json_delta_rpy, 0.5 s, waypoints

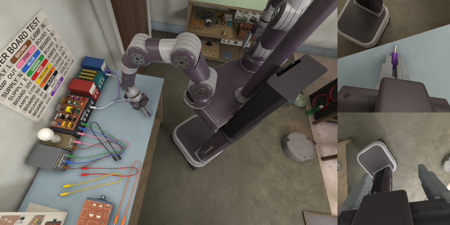R 189 -353 226, 0 0 -100, -35 -94 0, 94. L 227 386 21, -48 -16 -86, -30 95 0, 11. Base. Camera -171 536 872, 35 -27 -90, -56 -83 4

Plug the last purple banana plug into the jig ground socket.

{"right": {"position": {"x": 0.0, "y": -0.1, "z": 0.0}}, "left": {"position": {"x": 17.3, "y": 15.1, "z": 81.1}, "rotation": {"roll": 0.0, "pitch": -0.5, "yaw": -32.2}, "grip": 0.00}, "base": {"forward": -0.1, "left": 0.1, "turn_left": 0.0}}
